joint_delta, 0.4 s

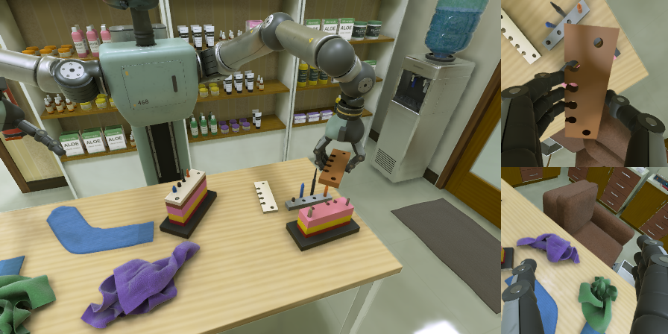R joints 54 117 -30 141 -36 5 -172, 478 -337 1163, 82 29 -50, 50 -79 36, 126, tips 0 -75 145, 23 74 147, 0 74 147, -23 74 147. L joints 122 19 -146 47 -83 51 -37, 659 369 1048, -2 1 -100, 78 62 -1, 47, tips 0 33 144, 23 -31 146, 0 -31 146, -23 -31 146. Torso joints 660. Base. Camera 1118 -110 1481, -73 35 -58, 43 91 1

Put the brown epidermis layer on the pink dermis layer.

R500500504499498503502500 L454477513435489494299485t500484496i500510498m500510498r500510498 T498 B500500500
